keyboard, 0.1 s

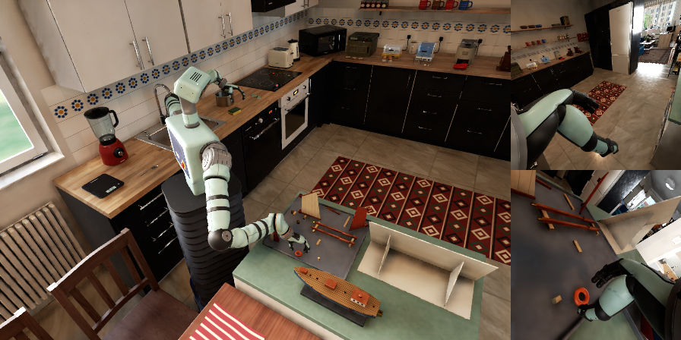R 117 1123 918, 0 100 0, 98 0 -19, 42, tips 13 12 104, 18 67 105, 4 67 105. L -160 727 1765, 28 82 -50, -88 0 -48, 62, tips 13 -2 105, 20 -77 106, 5 -77 106. Base. Camera 1164, -4 58 81, 100 7 0

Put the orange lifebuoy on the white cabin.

R> f6 x1
